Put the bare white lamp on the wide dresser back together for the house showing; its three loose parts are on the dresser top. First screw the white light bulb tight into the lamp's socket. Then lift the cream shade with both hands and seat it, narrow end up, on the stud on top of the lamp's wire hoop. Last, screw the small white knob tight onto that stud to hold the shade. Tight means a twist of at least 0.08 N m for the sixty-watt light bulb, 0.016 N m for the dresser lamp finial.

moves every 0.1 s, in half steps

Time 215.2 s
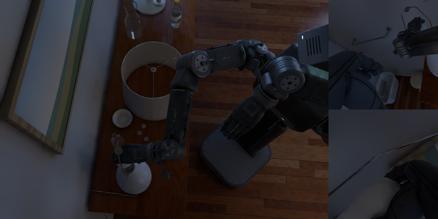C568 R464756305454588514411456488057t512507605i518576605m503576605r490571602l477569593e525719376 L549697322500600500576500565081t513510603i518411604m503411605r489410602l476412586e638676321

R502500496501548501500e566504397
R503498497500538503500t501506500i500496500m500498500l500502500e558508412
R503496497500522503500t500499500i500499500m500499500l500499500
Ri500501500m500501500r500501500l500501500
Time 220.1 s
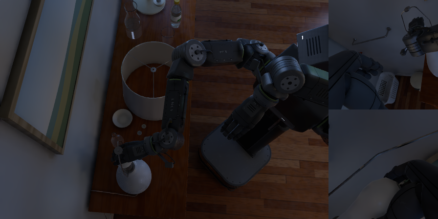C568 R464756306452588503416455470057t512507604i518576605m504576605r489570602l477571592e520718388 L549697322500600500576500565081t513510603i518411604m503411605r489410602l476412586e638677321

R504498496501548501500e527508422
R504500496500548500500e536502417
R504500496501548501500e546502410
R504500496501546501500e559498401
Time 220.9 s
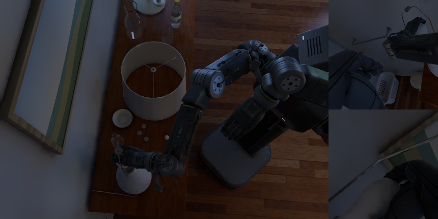C568 R464757305459588524411455511059t512506604i518578605m504578605r489571602l477572592e534719362 L549697322500600500576500565081t513510603i518411604m503411605r489410602l476412586e638677321

Rt501498500i500501500m500501500r500502500
R504498502t501498500i500502500m500502500r500503500
Rt501494500i500504500m500504500r500506500l500503499
Ri500502500m500503500r500507500l500505499
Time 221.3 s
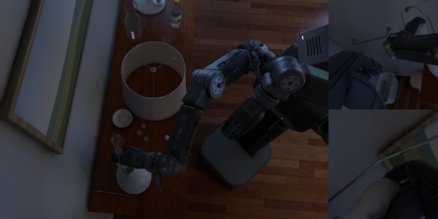C568 R464756305458588525411455511066t513502604i518581605m503580605r489576602l477575591e534719362 L549697322500600500576500565081t513510603i518411604m503411605r489410602l476412586e638676321

Ri499500500m500501500
Rm500499500l500503499
R503500503500496500500l500503499
R504500504500484500500
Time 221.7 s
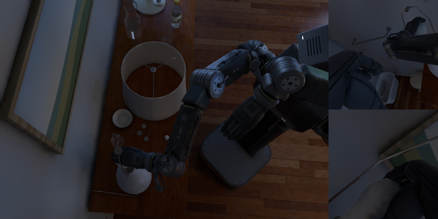C568 R464757305458588524411455509069t513499604i517580605m503580605r489580602l477580590e534719362 L549697322500600500576500565081t513510603i518411604m503411605r489410602l476412586e638676321

R505498506500468500500
R505498509500458500500e465474572
R505498509500454500500e460482579
R504498507500452500500e460492579
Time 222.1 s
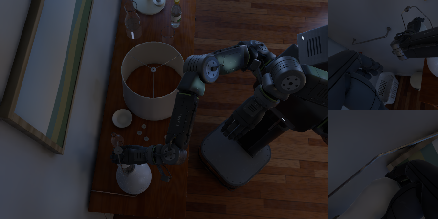C568 R464757305453587513412455487069t513499604i517580605m503580605r489580602l477581589e529714373 L549697322500600500576500565081t513510603i518411604m503411605r489410602l476412586e638677321

R504498504499452499500e458502578
R504498504499452499500e455518581
R504498504499454499500e453532580
R503498506500454500500
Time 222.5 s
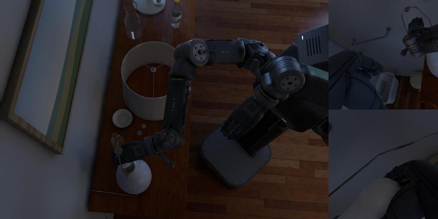C568 R464757306452588499419455462069t513499604i517580605m503580605r489580602l477581589e522715387 L549697322500600500576500565081t513510603i518411604m503411605r489410602l476412586e638677321

R501498507499454501500
R501498507499452501500
R503498506500454500500
R503498503499468499500
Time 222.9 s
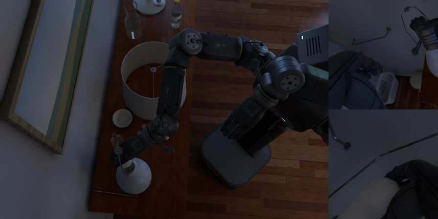C568 R464756306453587486433455441069t513499604i517580605m503580605r489580602l477581589e517719399 L549697322500600500576500565081t513510603i518411604m503411605r489410602l476412586e638677321

hold
R503500500
Rt500503500i500497500m500498500r500498500l500498501
Rt500505500i500495500m500495500r500496500l500496502
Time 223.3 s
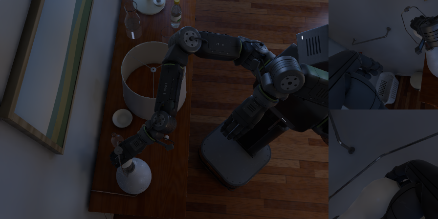C568 R464757306454587484435455439066t513500604i517579605m503579605r489579602l477580590e517719401 L549697322500600500576500565081t513510603i518411604m503411605r489410602l476412586e638677321

Rt500505500i500495500r500495500
Rt500505500i501500500m500499500r500495500l500496502
Rt500502500i500499500r500496500l500496501
Rt500506501i500496501m500499500r500497500
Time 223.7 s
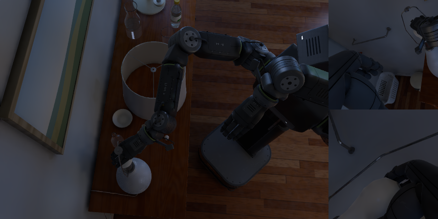C568 R464757306455588484435455439060t513505604i518578605m503578605r489573602l477573592e517719401 L549697322500600500576500565081t513510603i518411604m503411605r489410602l476412586e638677321

Rt500510500i500493501m500497500
Rt500512500i500491501m500496500
R504498502501502501500
R504498499501516501500t500511499i499491500m500495499r500499500l499502499
R506498497500532500500
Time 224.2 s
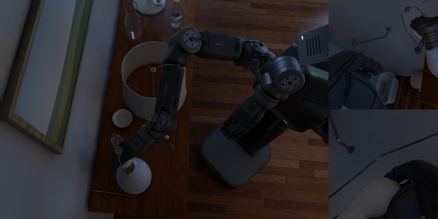C568 R464757306454587485434455440057t513507605i518577606m504577605r489572602l478571593e517719400 L549697322500600500576500565081t513510603i518411604m503411605r489410602l476412586e638677321

R504498496500542500500l499502499
R506498495500546500500t501512499l499502499
R504498496501548501500
R504498496500548503500
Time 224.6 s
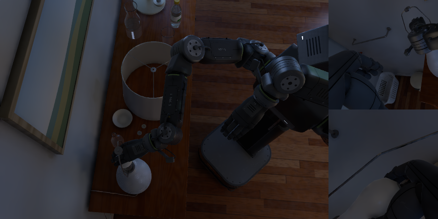C568 R464757306452588498420455460057t513507605i518576605m503577605r489571602l478569593e519718391 L549697322500600500576500565081t513510603i518411604m503411605r489410602l476412586e638677321

R504498496500548503500
R504498496500546500500e525506423
R504500496500546500500e536502417
R503500497501548501500e546500410
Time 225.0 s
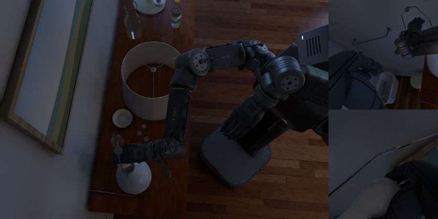C568 R464757305454588512412456485057t513507605i518576605m503577605r489571602l478569593e524719378 L549697322500600500576500565081t513510603i518411604m503411605r489410602l476412586e638677321

R503500497501548501500e559500404
R502498496501544501500t500509499i500494500m500497500l500500499e565506401
R503496497500530503500t500503500i500498500m500499500l500501500
Rt500499500i500500501m500501500r500501500l500501500
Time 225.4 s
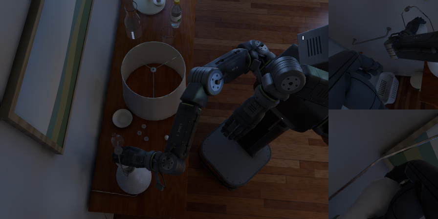C568 R464757305458588524411455508058t513507604i518577605m503578605r489572602l478568593e533719363 L550697322500600500576500565081t513510603i518411604m503411605r489410602l476412586e638677321

Rt500498500i500501500l499503499
R503498503500500500500t501498500i500501500m500501500r500502500l500503499
Rt501498500i500502500m500502500r500503500l500503499
Rt500496500i500504500m500504500r500505500l499505499
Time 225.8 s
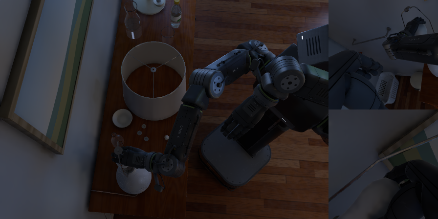C568 R464757305458588525411455510062t513505604i518579605m503579605r489574602l478569593e534719362 L549697322500600500576500565081t513510603i518411604m503411605r489410602l476412586e638677321

Rt500494500i500502500m500502500r500506500l499507498
Ri500499500m500499500r500505500l499507498
Rt500497500l499507498
R503498503500498500500l499506498
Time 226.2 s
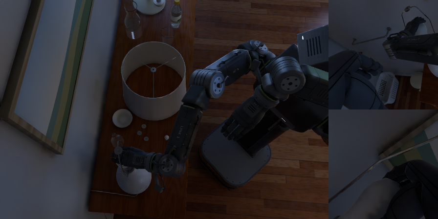C568 R464757305458588525411455510068t513499604i518580605m503580605r489580602l477576591e534719362 L549697322500600500576500565081t513510603i518411604m503411605r489410602l476412586e638677321

R504498504500484500500
R505498506500470500500
R505498506500458500500l500501499e465474572
R505498509500454500500e460482579
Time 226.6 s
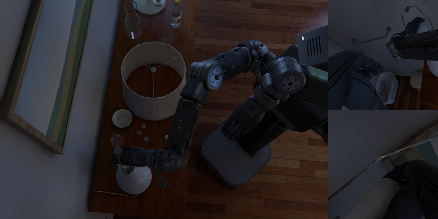C568 R464757305455587519411455497068t513499604i518580605m503580605r489580602l477580590e531715369 L549697322500600500576500565081t513510603i518411604m503411605r489410602l476412586e638677321

R504498507499452499500e460490579
R504498507499452499500e459502580
R504498504499452499500e455516581
R504498504500452500500e453530580
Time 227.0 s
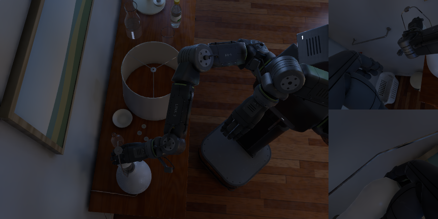C568 R464757306452588505415455471068t513499604i518580605m503580605r489580602l477578591e524714384 L549697322500600500576500565081t513510603i518411604m503411605r489410602l476412586e638677321

R504498504499452501500e458534576
R503498506499454501500
R501498507497454500500
R503498506499456499500
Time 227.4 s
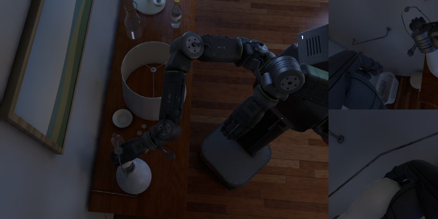C568 R464757306452587491427455448068t513499604i518580605m503580605r489580602l477577591e518719396 L549697322500600500576500565081t513510603i518411604m503411605r489410602l476412586e638676321

R501498504500468500500
hold
R503498500
hold
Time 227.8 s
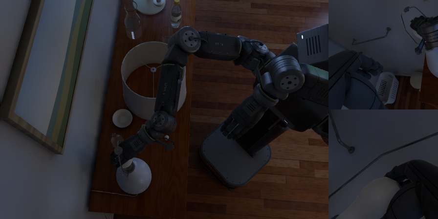C568 R464757306454587484435455438068t513499604i518580605m503580605r489580602l477577591e516720401 L549697322500600500576500565081t513510603i518411604m503411605r489410602l476412586e638676321

hold
hold
hold
Rt500505500i500495500m500495500r500496500l499496501
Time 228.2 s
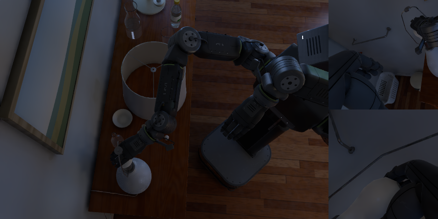C568 R464757306454587484435455439068t513499604i518580605m503579605r489580602l477577591e516720401 L549697322500600500576500565081t513510603i518411604m503411605r489410602l476412586e638676321

hold
Rt500505500i499500500m500495500r500496500
Rt500505500m500501500r500496500
Rt500503500i500497500m500499500r500495500l500502499
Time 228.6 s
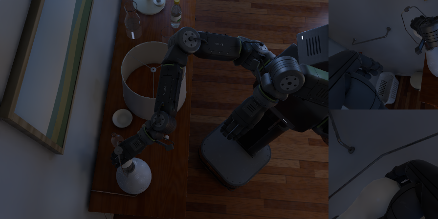C568 R464757306454587484435455439060t513505604i517579605m503578605r489574602l477571593e516720401 L549697322500600500576500565081t513510603i518411604m503411605r489410602l476412586e638676321

Rt500507500i500494500m500497500
Rt500511500i500491500m500495500
Rt500512500
R506498500500508500500t500513499i500490500m501494500r500497500l499501499
R506498497500524500500l499500499
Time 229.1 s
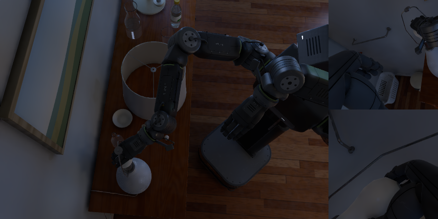C568 R464757306454587485434455439057t513507605i518577605m503577605r489571602l478570593e516720401 L549697322500600500576500565081t513510603i518411604m503411605r489410602l476412586e638676321

R504498496500538500500m500493500l499501499
R506498495500546500500t501513499i499490500l499502498
R506498495500546500500e518494433
R506498495499548501500e522494429
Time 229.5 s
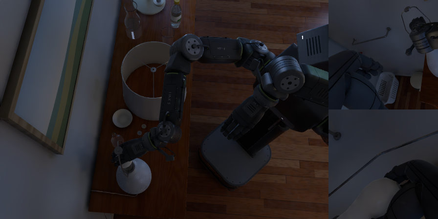C568 R464757306452588496421455457056t513507605i518576605m503576605r489570602l477569592e518719392 L549697322500600500576500565081t513510603i518411604m503411605r489410602l476412586e638676321

R504498496500548503500
R504498496501548501500
R504498496501542501500
R506498497501532501500e523504445
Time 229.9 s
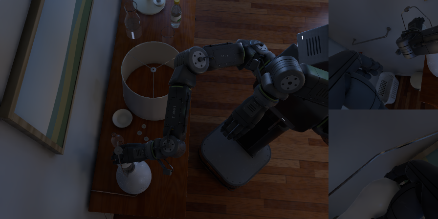C568 R464757306453588510413455481056t513507605i518576605m503575605r489570602l477571591e522719380 L549697322500600500576500565081t513510603i518411604m503411605r489410602l476412586e638677321

R506498497501522501500
R506498500500518500500e519498464
R504498499500516500500
R504498499500516500500e522500464
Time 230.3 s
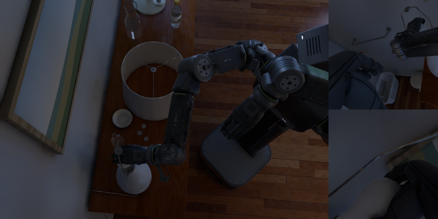C568 R464757305455588516411455492056t513507605i518576605m503575605r489570602l477571591e526719374 L549697322500600500576500565081t513510603i518411604m503411605r489410602l476412586e638676321

R504500499501522501500e531502451
R503500497501532501500e551504428
R503498497500532503500t501507500i499495500m500497500e554506425
Rt499500500i500499500m500500501r499500500
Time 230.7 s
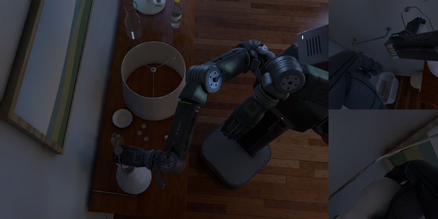C568 R464757305458588523411455507057t513507605i518576605m503576605r489570602l477571591e533719364 L549697322500600500576500565081t513510603i518411604m503411605r489410602l476412586e638677321

R504498499499508501500t500499500i500501500m500501500r500501500l500501500
Rt500498500i500501500m500501500r500502500l500502500
R504498502t501498500i500502500m500502499r501503500l500503500
Rt500497500i500503500m500503500r500503500l500503500
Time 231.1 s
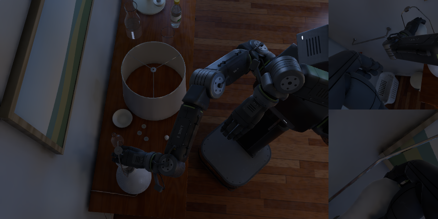C568 R464757305458588524411455510061t512505605i518578605m503578606r489572603l477573591e535719362 L549697322500600500576500565081t513510603i518411604m503411605r489410602l476412586e638677321

Rt500494500i500504500m500504500r500508500l500507499
Ri500501500m501502500r500507500l500507498
Rm501500500
hold
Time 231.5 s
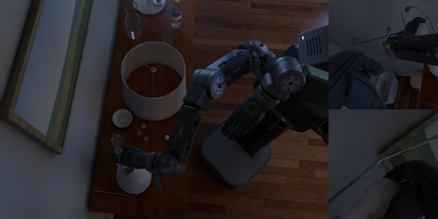C568 R464757305458588524411455510069t512499605i518580605m503581605r489579603l477580590e535719362 L549697322500600500576500565081t513510603i518411604m503411605r489410602l476412586e638677321

R503498503500492500500r501501500
R503498506500476500500
R504498507500462500500e467474565
R505498509500456500500e456482580
